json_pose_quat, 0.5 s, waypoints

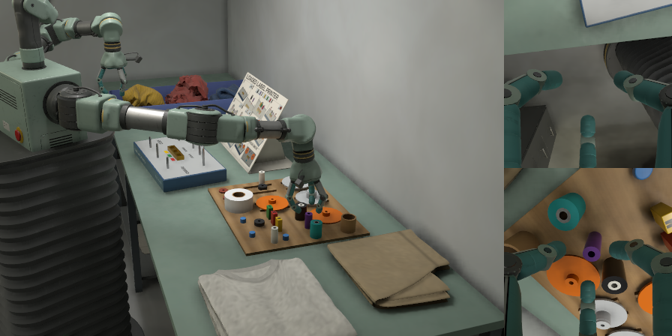R 524 -653 82, 10 -9 -99, -5 99 -10, 51, tips 0 -34 147, 29 17 146, -29 17 146. L 413 240 259, 0 0 -100, 0 -100 0, 61, tips 0 39 146, 33 -19 147, -33 -19 147. Base. Camera -624 -1699 866, 61 69 -40, 75 -66 0
{"right": {"position": [0.524, -0.653, 0.082], "rotation": [0.050, -0.026, 0.997, -0.048], "gripper": 0.051, "thumb": [0.000, -0.034, 0.147], "index": [0.029, 0.017, 0.146], "middle": [-0.029, 0.017, 0.146]}, "left": {"position": [0.413, 0.240, 0.259], "rotation": [0.001, -1.000, 0.000, 0.001], "gripper": 0.061, "thumb": [0.000, 0.039, 0.146], "index": [0.033, -0.019, 0.147], "middle": [-0.033, -0.019, 0.147]}, "base": [0.000, 0.000, 0.000]}

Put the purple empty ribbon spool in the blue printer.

{"right": {"position": [0.525, -0.651, 0.067], "rotation": [0.050, -0.026, 0.997, -0.047], "gripper": 0.042, "thumb": [0.000, -0.029, 0.147], "index": [0.025, 0.015, 0.146], "middle": [-0.025, 0.015, 0.146]}, "left": {"position": [0.414, 0.240, 0.259], "rotation": [0.000, -1.000, 0.000, 0.001], "thumb": [0.000, 0.039, 0.147], "index": [0.034, -0.019, 0.147]}, "base": [0.000, 0.000, -0.001]}
